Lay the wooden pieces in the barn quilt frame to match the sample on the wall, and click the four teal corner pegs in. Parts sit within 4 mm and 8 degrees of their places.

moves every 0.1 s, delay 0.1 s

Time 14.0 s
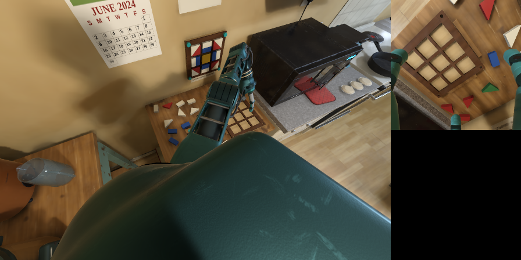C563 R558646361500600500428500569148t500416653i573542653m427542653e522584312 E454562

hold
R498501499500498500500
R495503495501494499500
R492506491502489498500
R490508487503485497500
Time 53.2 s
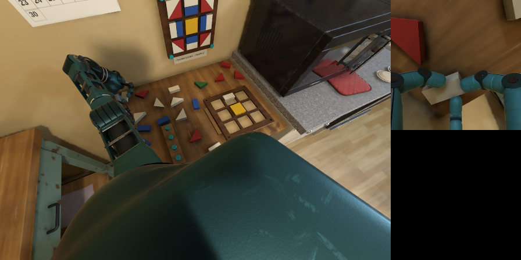C563 R410641360500600500429500429028t500475637i515509634m479512638e440588297 E454562

R500470500t500508496i496498498m511494494e500475501
R500471500t500511494i492496495m514492491e500475501
R500474500m515491490e500476500
R500477499e500477500
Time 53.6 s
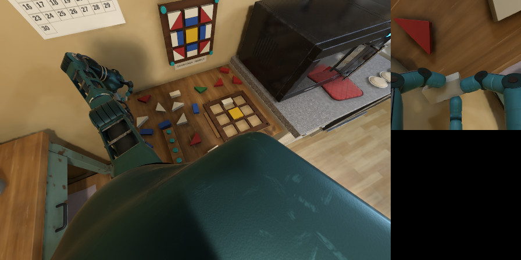C563 R410639360500600500429500429024t500476637i511506631m479512638e440587297 E454562

R500478500t500510494i499500500m514492491e500477500
R500479500i501501502m513493492e500477500
R500477500t500509494i502501502e500476500
R500477500t500508495i503501502m511494493e500477500
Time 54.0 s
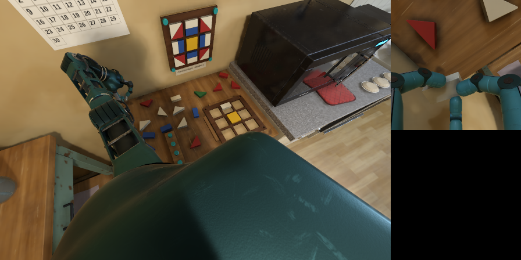C563 R410640360500600500429500429023t500476637i509505631m479512637e440587297 E454562

R500477500t500507496i503502502m510494494e500477500
R500477500m509495495e500477500
R500477500t500506496i503502501e500477500
R500478499e500478500
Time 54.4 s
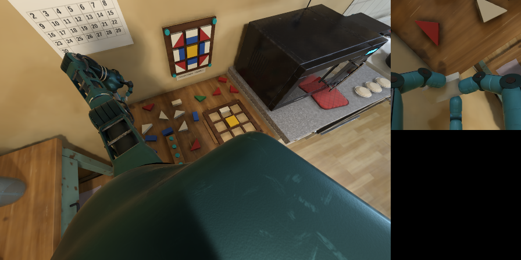C563 R410640360500600500429500429025t500476637i512507633m479512638e440587297 E454562

R501480499e500478500
R500484500t500507496i499500500m510495494e500478500
R500489500t500509495i497498498m512493492e500486500
R500495500i496497497m513493491
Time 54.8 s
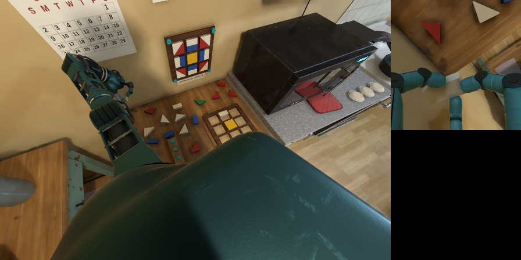C563 R410641360500600500429500429026t500476637i513507633m479512637e440589297 E454562

Rm513493492
Ri499499499
Ri500500501m512493493
hold
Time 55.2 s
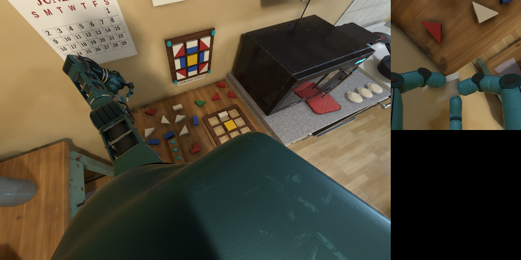C563 R410641360500600500429500429024t500475637i510506631m479512637e440589297 E454562

R502499499t500508495i501501501m511494493
R508501498500499500500i502501501m511494494
R517504496500498500500t500507496m510495494
R527507494500497500500i502501501
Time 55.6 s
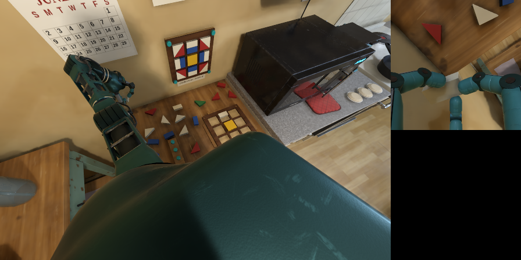C563 R413642359500600500430500428025t500475637i512507632m479512637e442595296 E454562

R536508492499496500500
R545510489499495500500
R552511487500495500500
R558513486500495500500t500508495i499499499m511494493
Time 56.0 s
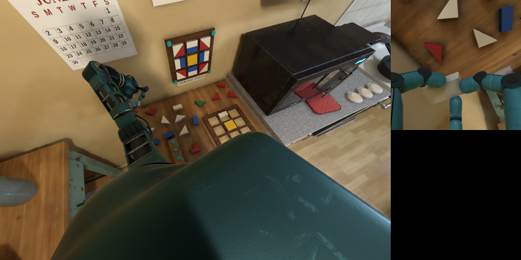C563 R431646355499600500435500424026t500475637i513507633m479512637e454614291 E454562

R560513486500495499500
R561514486500495499500
R560514486499496500500
R561514486499497500500
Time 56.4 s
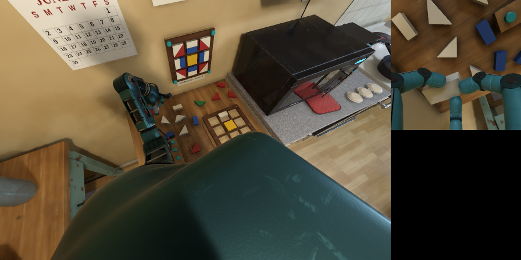C563 R459653348499600500441499419025t500475637i512507632m479512637e470629284 E454562

R561514485500497499500
R561514485
R560514485
R560515486
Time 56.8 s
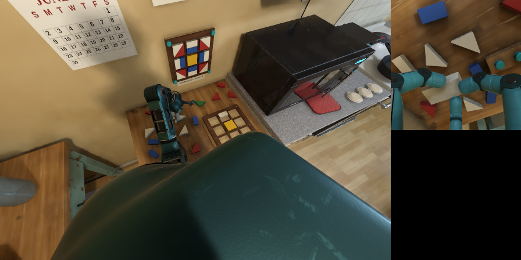C563 R481658342500600500443500418025t500475637i512507632m479512637e483638275 E454562

R561516486
R561516485
R560515485500501500500
R560515485
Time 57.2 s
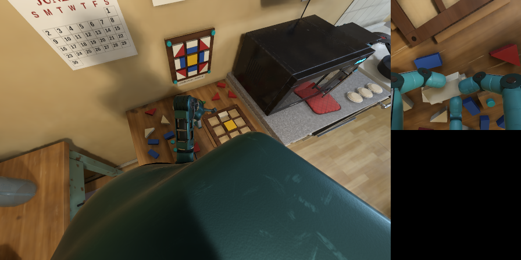C563 R507664336500600500442500418025t500475637i512507632m479512637e494642266 E454562

R559516486500501500500
R554516487500501499500
R547516488500502499500
R536514491
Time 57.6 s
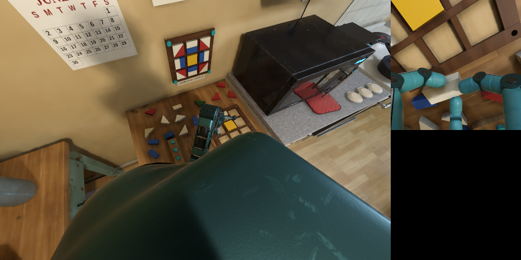C563 R530671331499600500441500419025t500475637i512507632m479512637e501644261 E454562

R524511494
R512506497
hold
R500500500
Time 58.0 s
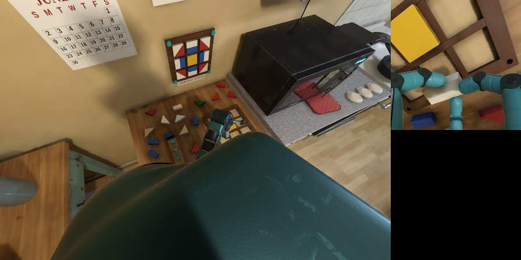C563 R536674329500600500441500420025t500475637i512507632m479512637e503644260 E454562

hold
R500501501499499500500
R500505502497494500500
R500507503496492499500
R500505503497495499500
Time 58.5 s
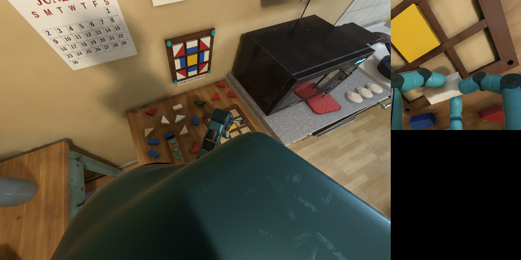C563 R536676329500600497445498417025t500475637i512507632m479512637e503644261 E454562

R499503502
hold
hold
hold
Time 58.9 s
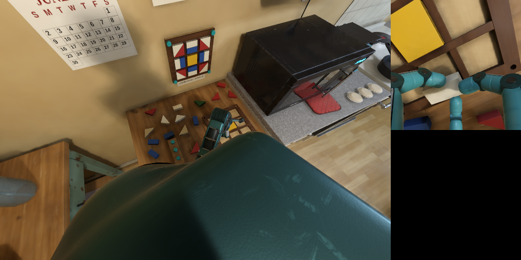C563 R536677330501600495447497415025t500475637i512507632m479512637e503643261 E454562

R500497500
R500495500
R500495501
R499498500
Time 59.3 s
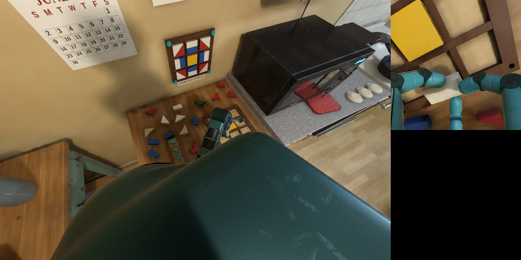C563 R536675330501600495447497415025t500475637i512507632m479512637e503643262 E454562

R499499500501500501500
hold
R500499500501500500500
hold
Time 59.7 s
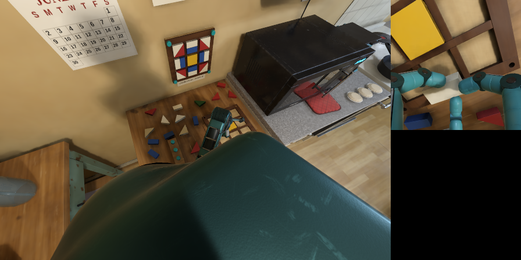C563 R536675330500600497447497415025t500475637i512507632m479512637e503643261 E454562

hold
R499501501
R499502501
hold
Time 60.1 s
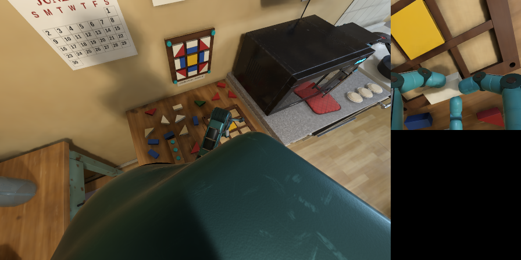C563 R536675330500600497447498415025t500475637i512507632m479512637e503643261 E454562

hold
hold
R500497500
R500495500
hold
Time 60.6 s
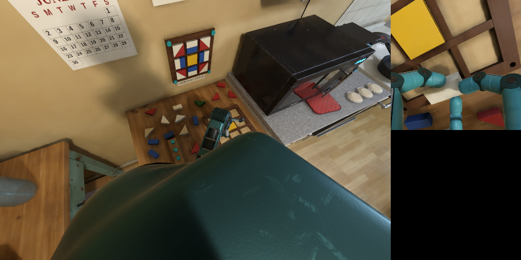C563 R536675331500600497447498415025t500475637i512507632m479512637e503643261 E454562

hold
hold
R499501500
R499502500
hold
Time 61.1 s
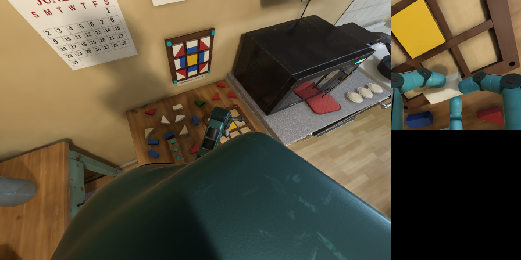C563 R536675331500600497447498415025t500475637i512507632m479512637e503643261 E454562

R500501500
hold
hold
R500497500
R500495500
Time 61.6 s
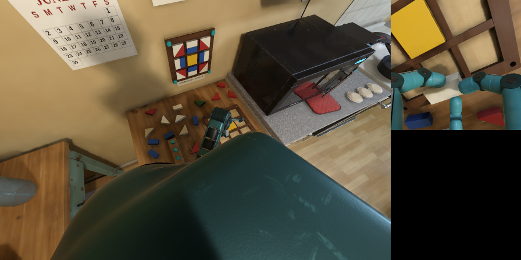C563 R536675331500600497447497415025t500475637i512507632m479512637e503643261 E454562

hold
R499499500501499500500
hold
hold
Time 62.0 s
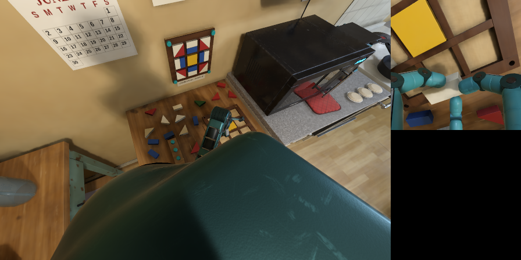C563 R535674331500600498448498415025t500475637i512507632m479512637e503643261 E454562

hold
R501502500499500500500
R501503500
hold
hold
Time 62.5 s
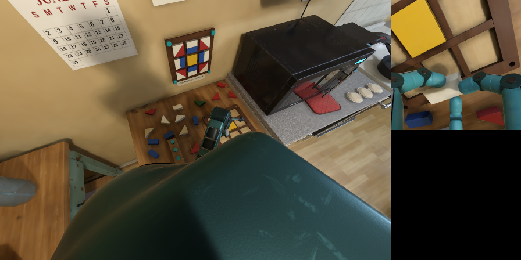C563 R536675331500600497448498415025t500475637i512507632m479512637e503643261 E454562

hold
Rt500504498m506497497
Rt500499500m501500500
Ri501501500m499500500
Rt500498500i502501500m498501500
Rt500498500i503502501m497502500
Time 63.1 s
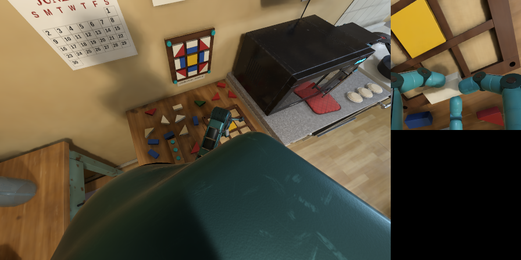C563 R536675331500600497448498415026t500475637i512507632m479512637e503643261 E454562

Rt500495500i510506503m495503500
Rt500497499i511506503m497502499
Ri509505503
Ri505503502
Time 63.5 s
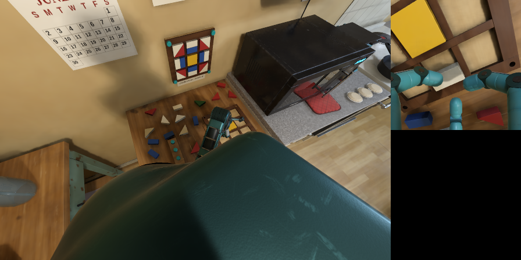C563 R536675331500600497448498415039t500470637i521512634m475515637e503643262 E454562

Ri503502502
hold
hold
hold
R492498503500498500500t500501500i499500500m501499500
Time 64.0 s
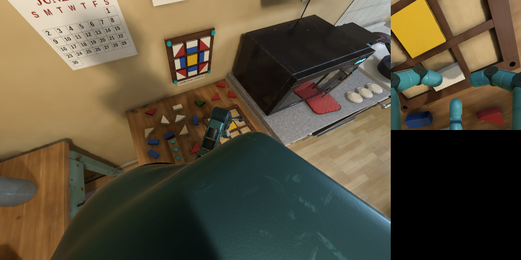C563 R536675331500600497448498415042t500470636i525515636m474515637e503643262 E454562

R484496506500496500500
R473495510500493500500
R464496513500490501500
R454496517500487501500
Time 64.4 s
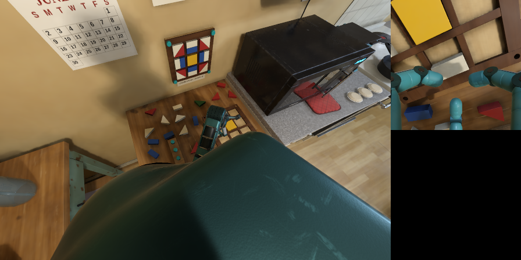C563 R527673334501600497454498411040t500471636i525514636m475514636e501643263 E454562

R447497520501485501500
R441498522501483501500
R437498523501482501500
R436498524501483501500
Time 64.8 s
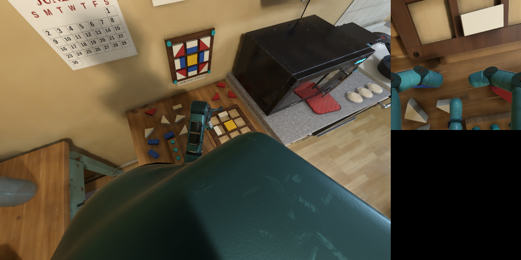C563 R505672342500600498475498403040t500471636i524514636m476514636e494642268 E454562

R437499523500484501500
R437500523500484501500
R436501524501485501500
R436502524501486501500
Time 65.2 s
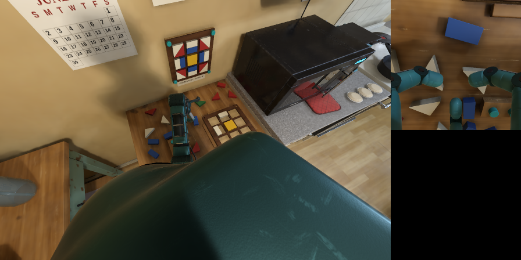C563 R478672352501600498499498400040t500471636i524514636m476514636e485637276 E454562

R437503523501487501500
R437504523501488501500
R437506523502488501500
R442508522502490501500
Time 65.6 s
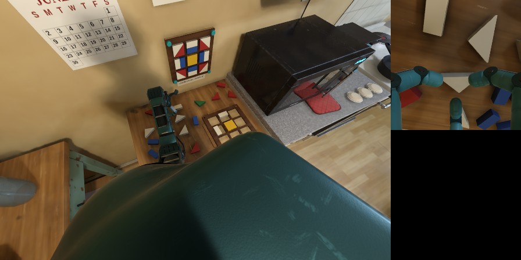C563 R451673362501600498518498402040t500471636i524514636m476514636e474629286 E454562

R450510519501492501500
R463512514501494501500
R476513510501496501500
R489509505
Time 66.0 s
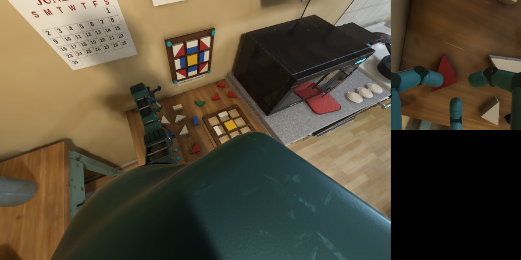C563 R431679369501600499530499404040t500471636i524514636m476514636e465619293 E454562

hold
hold
hold
R501507500
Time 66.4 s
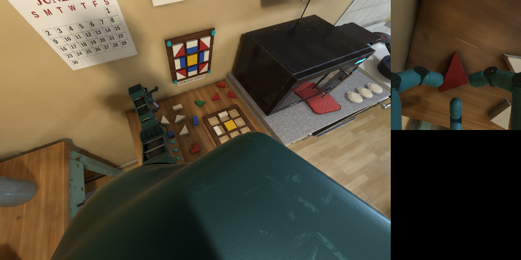C563 R430679370500600500530500405040t500471636i524514636m476514636e464618294 E454562

R501514500
R501514500
R500509500
R500504500
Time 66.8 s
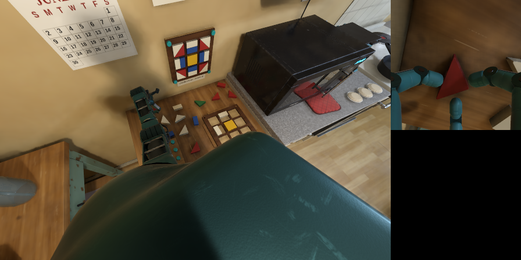C563 R431684370500600500530500404040t500471636i524514636m476514636e464618294 E454562

hold
R500500500
hold
Rt500503500i498499500m502499500
Rt500505500i496498500m504497500
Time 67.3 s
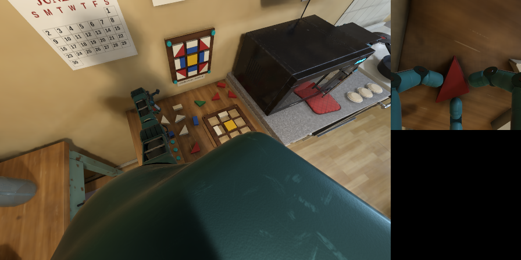C563 R431685370500600500530500404039t500472636i524514636m476514636e464618294 E454562

R500501500501500500500i496498500
Rt500504500i496498500m504497500
Rt500499500i496498500m501500500
Rt500503497i494496496m507496495
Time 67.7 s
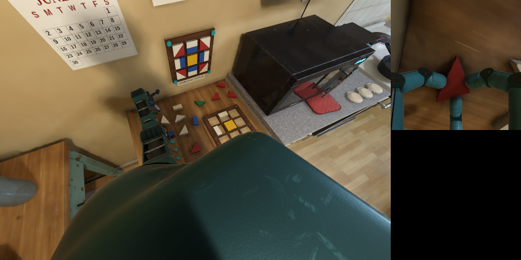C563 R431685370500600501530501404031t500475637i520511637m479512637e464618294 E454562

Rt500508494i488493491m513492490
Rt500511493i487492489m515491489
Ri487492491m515491490
hold
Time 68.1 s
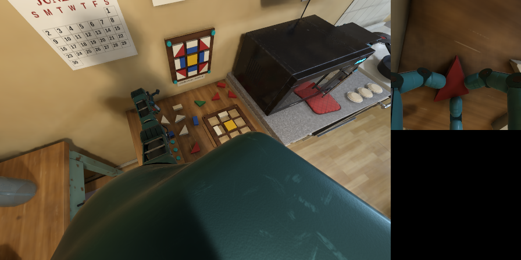C563 R431685370500600501530501404030t500475636i519511636m480512636e464618294 E454562

hold
R500492500
R501483499500501500500
R508475498500504500500
R520473495499508500500
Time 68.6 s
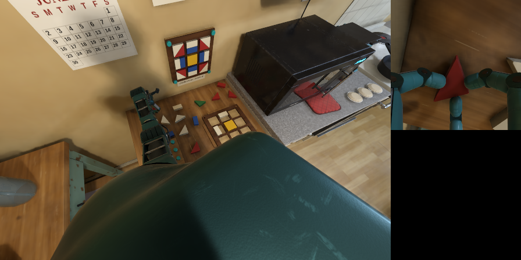C563 R431681369500600501529501404030t500475636i519511636m480512636e465620292 E454562

R537475492500514500500t500512493i486491490m515490489
R551481488500520500500t500513492i484490488m517489487
R560486485499524500500t500516490i483489486m518488486
R564489485499527500500t500516489i482489485m519488485
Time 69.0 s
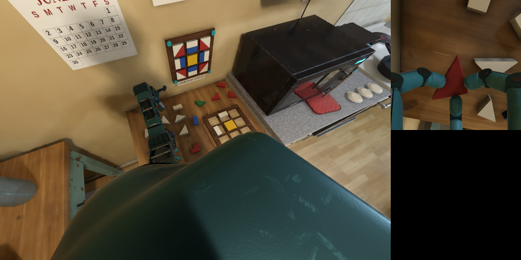C563 R447671366499600501506501400029t500475637i519511636m480511636e474628286 E454562

R567493485499528500500m519488485
R567495484499529499500i483489486m518488486
R567496484499530499500i483489486m518488486
R567497485499531499500i483489486m518488486
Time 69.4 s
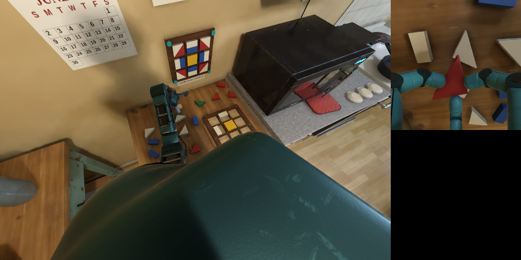C563 R475668359499600501467501406029t500475637i519511636m480511636e484634281 E454562

R567498485499531500500i483489487m518488487
R567500484499532500500i484489487m517488487
R567500485499532499500i484489487m517488487
R567501485499532499500i484489487m517488486
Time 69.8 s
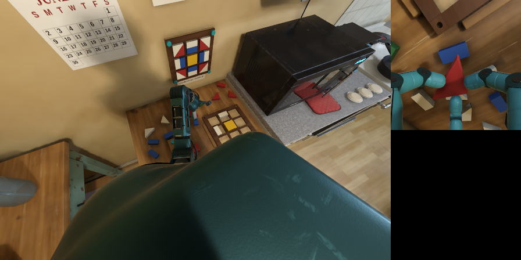C563 R506667352499600501425499434029t500475637i519511636m480511636e493636279 E454562

R567501485499532499500t500515489i484489487m517488487
R567502484499532499500i484489487m517488487
R567503484500531499500i484489487m517488487
R567504484500531499500i484489487m516488487
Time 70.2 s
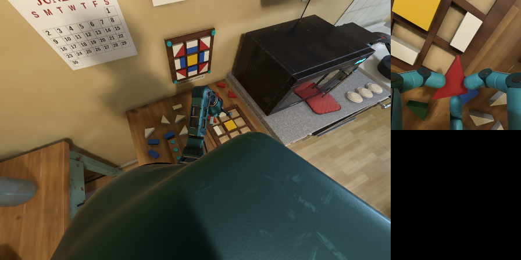C563 R530668346499600500405499469029t500475637i519511636m480511636e503634280 E454562

R566505484499531499500i485489487m516487487
R565506485499531499500i485489487m516487487
R560508486500528499500i485489487m516487487
R553509488500524499500i485488487m516487487
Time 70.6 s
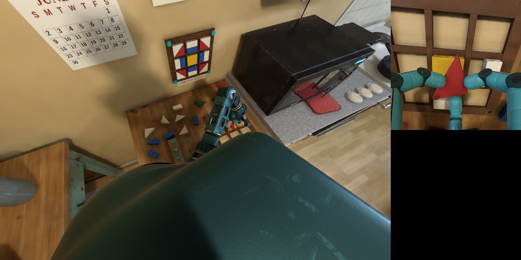C563 R558670339499600500401499514029t500475637i519511636m480511636e516629284 E454562

R540510491500517499500i485488487m516487487
R527510493500512499500i485488487m516487487
R512507496i485488488m516487487
R503503499500502500500t500514490i487489489m514488489
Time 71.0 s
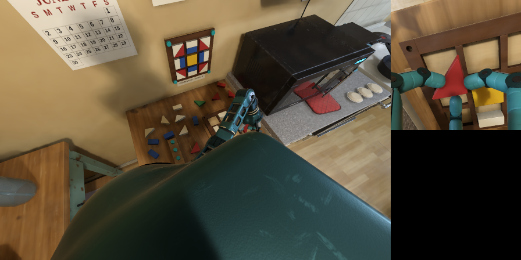C563 R573675335499600500407499536029t500475637i519511636m480511636e523624285 E454562

Rt500511492i491491492m510490492
Ri491491493m510490492
R500500500500500499500i491491493m510490492
R500505501501500498500t500512492i491491492m510489492
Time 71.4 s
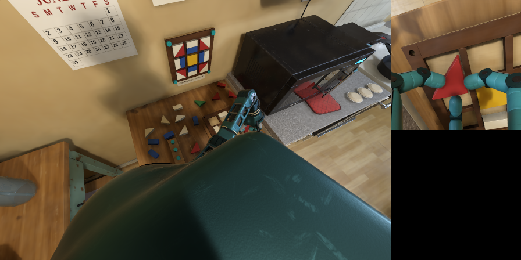C563 R573675335499600500407499537029t500475636i519511636m480511636e523624286 E454562

R500511501501499498500i490491492m511489492
R500512501i490491492m511489492
R500510500500500499500i490491493m511489492
R500507500i490491493m511489492
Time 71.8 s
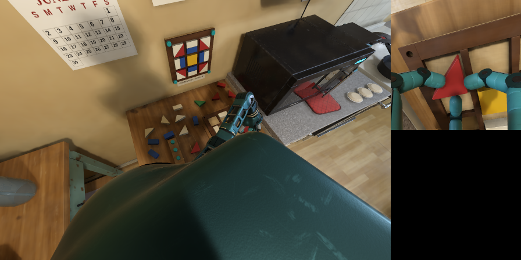C563 R573679336502600501407501536029t500475636i519511636m480511636e522625285 E454562

R500506500i491491493m510489492
R499505501i491491493m510489492
R498505501i491491493m510489492
R498504500i491491493m510489492
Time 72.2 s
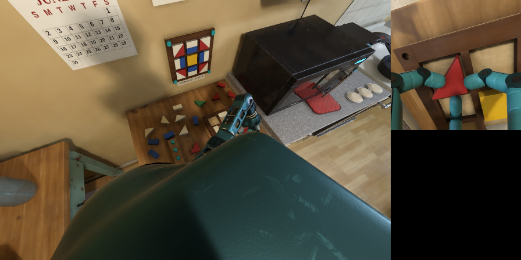C563 R573682336502600501407502536029t500475636i519511636m480511636e522625285 E454562

Rt500513491i490490492m511489491
Rt500515490i488489491m513487490
Rt500516489i486488489m515486488
R500500501500500500500t500517488i485487488m516486487
Ri485487488m516486487
Ri486487488m516486487
Ri486487488m516486487
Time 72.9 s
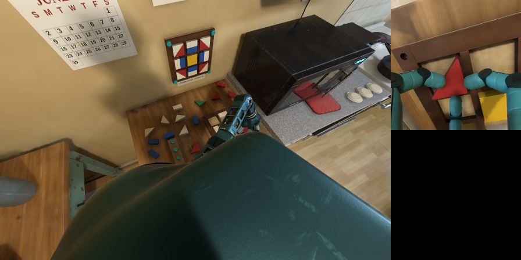C563 R573682336502600501407502537029t500475636i519511636m480511636e522625285 E454562

R500500500i486487488m515486487
Ri486487488m515486487
Ri486487488m515486487
Ri486487488m515486487
Rt500516490i486489489m516487488
Rt500508495i493494495m507493495
Rt500499500i499500500m501500500
Ri501500500m499500500
Rt500498500i502501500m498501500
Rt500497500i503502500m497502500
Rt500496500i504502500m496502500
Rt500498500i504502500
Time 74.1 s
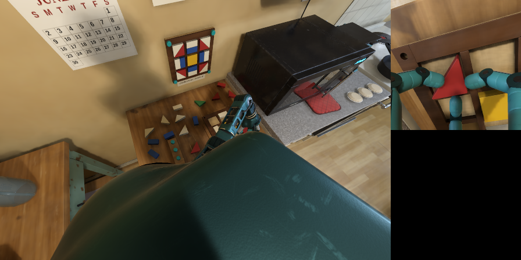C563 R573682336502600501407502536034t500472636i521512636m479512636e522626285 E454562

Rm498501500
Rt500501500
hold
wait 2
R498496500
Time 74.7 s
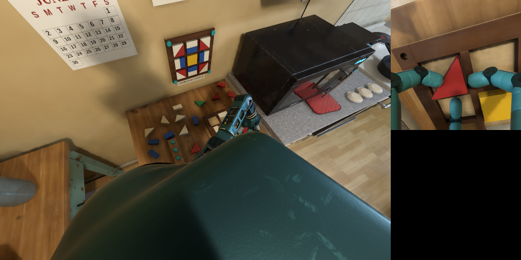C563 R573682336502600501407502536039t500472636i524514636m476514636e522626285 E454562

R496490499500499500500m499500500
R488486495500496500500
R477484490500493501500
R464486485499489501500
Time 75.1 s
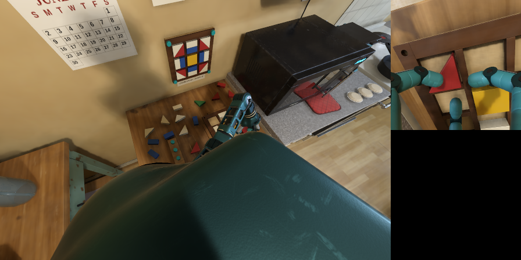C563 R568677334502600502405501532039t500472636i524514636m476514636e518629282 E454562

R454488481499485500500
R446492477499482500500
R442495475499479501500
R440498475499477501500
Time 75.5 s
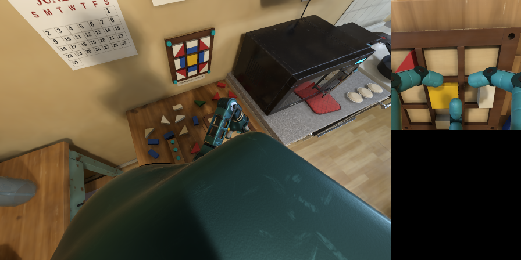C563 R547672325502600501400502507040t500472636i524514636m475514636e506640269 E454562

R440500475499476501500
R440502475499475501500
R440505475499474501500
R443508476499474502500
